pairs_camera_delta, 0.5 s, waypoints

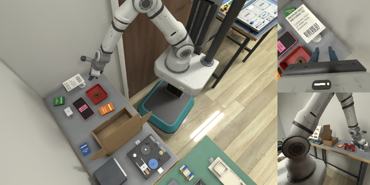R -307 -103 1100, -51 41 75, -3 -88 47, 32. Camera 1819, 0 -49 -87

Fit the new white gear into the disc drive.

position x=-19 y=+8 z=-1 rotation rx=-6.9 ry=-18.2 rz=-16.4
